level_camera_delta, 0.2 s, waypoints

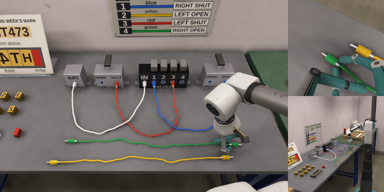R 325 730 345, 39 92 -1, -92 39 3, 42, tips 0 53 154, 13 7 199, -12 7 199. Base. Camera 1594, -1 78 63, 100 2 0

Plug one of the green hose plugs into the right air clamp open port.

R502503499500500500506t500500500i502505502m497504502 B500500500
